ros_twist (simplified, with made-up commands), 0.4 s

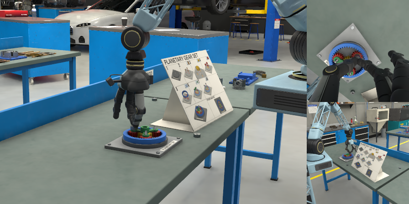R 550 338 943, 0 1 -100, 86 -51 -1, 0, tips 0 -13 176, 30 95 176, 0 6 176, -30 95 176. Camera -345 1546 1351, 55 -81 -22, -82 -57 3

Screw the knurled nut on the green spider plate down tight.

twist: {linear: {x: -0.004, y: -0.001, z: -0.001}, angular: {x: 0.00, y: 0.00, z: -1.97}}
gripper: {position: 0.001}
thumb: {thumb_x: 0.000, thumb_y: 0.000, thumb_z: 0.000}
index: {index_x: 0.000, index_y: 0.000, index_z: 0.000}
middle: {middle_x: 0.000, middle_y: 0.000, middle_z: 0.000}
ring: {ring_x: 0.000, ring_y: 0.000, ring_z: 0.000}
